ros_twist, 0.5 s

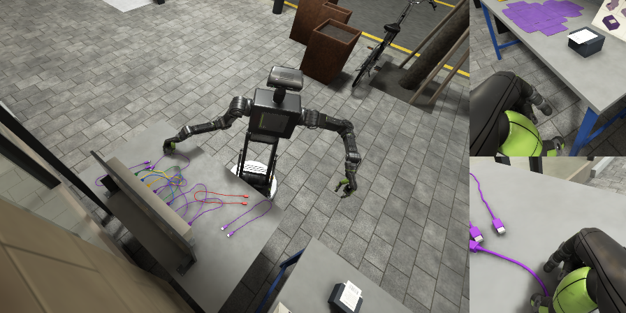R 219 -674 18, 59 -14 -79, -23 -97 0, 18, tips 15 24 124, 15 70 126, 7 43 74, -10 40 66, -22 40 59. L 396 459 180, 40 -44 -80, -74 -67 0, 18, tips 15 -24 124, 15 -70 125, 7 -43 74, -10 -41 66, -21 -39 59. Base. Camera 1047 -156 1310, -57 -3 -82, -16 98 8

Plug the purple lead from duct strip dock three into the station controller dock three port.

right_twist: {linear: {x: -0.001, y: -0.001, z: 0.071}, angular: {x: 0.00, y: 0.00, z: 0.00}}
right_gripper: {position: 0.018}
right_thumb: {thumb_x: 0.000, thumb_y: 0.000, thumb_z: 0.000}
right_index: {index_x: 0.000, index_y: 0.000, index_z: 0.000}
right_middle: {middle_x: 0.000, middle_y: 0.000, middle_z: 0.000}
right_ring: {ring_x: 0.000, ring_y: 0.000, ring_z: 0.000}
right_little: {little_x: 0.000, little_y: 0.000, little_z: 0.000}
left_twist: {linear: {x: 0.000, y: 0.000, z: 0.000}, angular: {x: 0.00, y: 0.00, z: 0.00}}
left_gripper: {position: 0.018}
left_thumb: {thumb_x: 0.000, thumb_y: 0.000, thumb_z: 0.000}
left_index: {index_x: 0.000, index_y: 0.000, index_z: 0.000}
left_middle: {middle_x: 0.000, middle_y: 0.000, middle_z: 0.000}
left_ring: {ring_x: 0.000, ring_y: 0.000, ring_z: 0.000}
left_little: {little_x: 0.000, little_y: 0.000, little_z: 0.000}
cmd_vel: {linear: {x: 0.000, y: 0.000}, angular: {z: 0.000}}
